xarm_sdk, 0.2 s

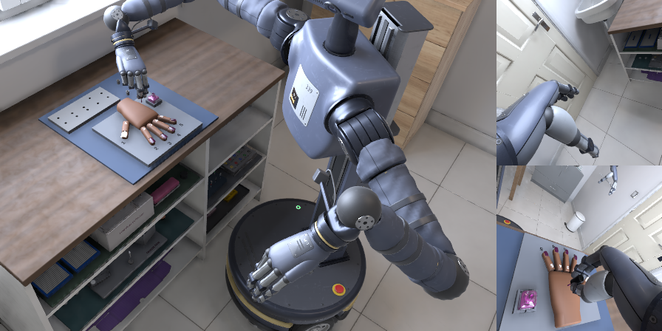R 499 -304 109, 0 20 -98, -17 96 20, 6, tips 15 36 125, 24 57 125, 6 57 126, -10 43 56, -22 42 51. L 350 458 232, 0 0 -100, -100 0 0, 96, tips 15 12 123, 21 -106 124, 4 -106 125, -13 -107 122, -28 -104 102. Base. Camera 622 866 1032, -27 -63 -73, -95 31 8
right.set_servo_cartesian([499.1, -303.9, 109.4, 168.4, 2.0, -170.4])
right.set_gripper_position(52)
right.move_thumb(14.7, 36.1, 124.6)
right.move_index(23.6, 57.2, 125.4)
right.move_middle(6.3, 56.8, 125.9)
right.move_ring(-10.1, 43.2, 55.9)
right.move_little(-21.7, 41.5, 51.0)
left.set_servo_cartesian([350.5, 458.1, 231.8, 180.0, 0.0, -90.0])
left.set_gripper_position(850)
left.move_thumb(15.0, 12.0, 123.1)
left.move_index(21.1, -105.7, 124.2)
left.move_middle(4.0, -106.2, 125.3)
left.move_ring(-12.5, -106.9, 121.5)
left.move_little(-28.1, -104.4, 102.2)
base.move(0.0, 0.0, 0.0)

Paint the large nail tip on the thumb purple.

right.set_servo_cartesian([530.3, -265.6, 109.3, 167.9, 2.0, -182.5])
right.set_gripper_position(0)
right.move_thumb(16.7, 49.1, 120.6)
right.move_index(22.6, 49.2, 122.3)
right.move_middle(6.3, 50.8, 123.9)
right.move_ring(-10.2, 43.5, 55.7)
right.move_little(-21.1, 41.1, 51.3)
left.set_servo_cartesian([350.5, 458.2, 231.8, 180.0, 0.0, -90.0])
base.move(0.1, 0.0, 0.0)
